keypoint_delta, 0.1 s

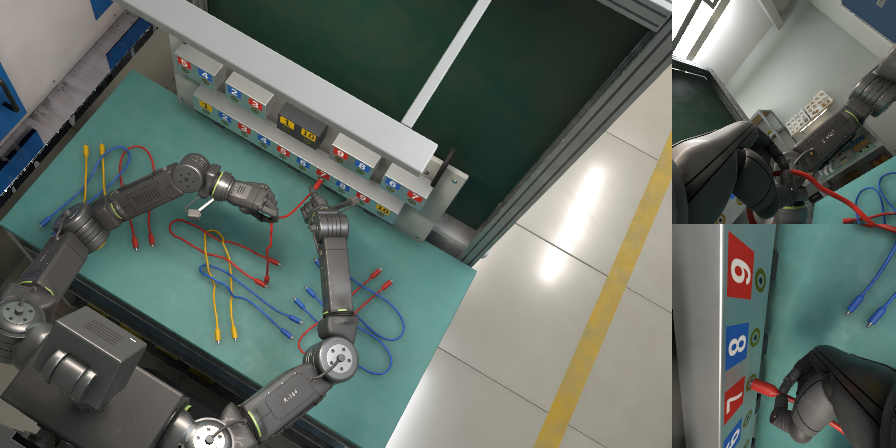R 142 1578 719, -38 22 90, 24 96 -14, 0, tips 15 31 90, 16 44 92, 5 38 53, -8 36 47, -18 35 43. L 49 1429 573, 68 68 -28, -65 73 21, 0, tips 15 -31 91, 16 -44 93, 5 -38 53, -9 -36 47, -18 -35 43. Base. Camera 1710, 12 92 37, 99 -13 0

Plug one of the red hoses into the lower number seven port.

R505502511501500500501500500t504522484i506479482m500500500r500500500l500499501 L501501502500500499500500499t502484490i504516487m500500500r500500500l500500500 B500500500
